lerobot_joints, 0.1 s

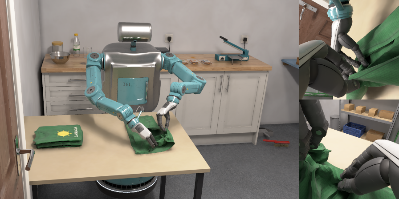R joints 77 8 -59 49 70 -41 27, 710 20 28, -7 59 -81, 98 17 5, 0, tips 15 36 126, 21 49 125, 4 48 126. L joints 86 25 -67 77 69 -59 -22, 670 81 94, 28 9 -96, -44 90 -5, 2, tips 15 -39 124, 21 -55 125, 4 -56 125. Torso joints 205. Base. Camera 2232 -377 856, -91 22 -35, 21 98 5
{"right_j1.pos": 76.6, "right_j2.pos": 7.8, "right_j3.pos": -58.9, "right_j4.pos": 48.6, "right_j5.pos": 69.5, "right_j6.pos": -41.2, "right_j7.pos": 27.4, "right_grip.pos": 0, "right_thumb_x.pos": 14.6, "right_thumb_y.pos": 36.4, "right_thumb_z.pos": 125.7, "right_index_x.pos": 20.8, "right_index_y.pos": 49.3, "right_index_z.pos": 125.2, "right_middle_x.pos": 3.7, "right_middle_y.pos": 47.9, "right_middle_z.pos": 126.1, "left_j1.pos": 86.0, "left_j2.pos": 25.3, "left_j3.pos": -66.5, "left_j4.pos": 77.2, "left_j5.pos": 68.8, "left_j6.pos": -59.1, "left_j7.pos": -21.8, "left_grip.pos": 2, "left_thumb_x.pos": 15.5, "left_thumb_y.pos": -38.8, "left_thumb_z.pos": 124.1, "left_index_x.pos": 20.9, "left_index_y.pos": -54.8, "left_index_z.pos": 125.5, "left_middle_x.pos": 4.3, "left_middle_y.pos": -56.2, "left_middle_z.pos": 125.1, "t1.pos": 205.5, "forward.pos": 0.0, "left.pos": 0.0, "turn_left.pos": 0.0}

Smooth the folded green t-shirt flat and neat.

{"right_j1.pos": 76.9, "right_j2.pos": 8.0, "right_j3.pos": -58.8, "right_j4.pos": 48.0, "right_j5.pos": 69.8, "right_j6.pos": -41.6, "right_j7.pos": 26.1, "right_grip.pos": 0, "right_thumb_x.pos": 16.9, "right_thumb_y.pos": 56.2, "right_thumb_z.pos": 118.8, "right_index_x.pos": 19.9, "right_index_y.pos": 38.9, "right_index_z.pos": 121.4, "right_middle_x.pos": 4.4, "right_middle_y.pos": 42.0, "right_middle_z.pos": 122.9, "left_j1.pos": 86.0, "left_j2.pos": 25.3, "left_j3.pos": -66.5, "left_j4.pos": 77.2, "left_j5.pos": 68.8, "left_j6.pos": -59.1, "left_j7.pos": -21.8, "left_grip.pos": 1, "left_thumb_x.pos": 16.1, "left_thumb_y.pos": -39.4, "left_thumb_z.pos": 123.6, "left_index_x.pos": 20.8, "left_index_y.pos": -54.9, "left_index_z.pos": 124.9, "left_middle_x.pos": 4.3, "left_middle_y.pos": -56.1, "left_middle_z.pos": 125.1, "t1.pos": 205.5, "forward.pos": -0.1, "left.pos": 0.0, "turn_left.pos": 0.0}
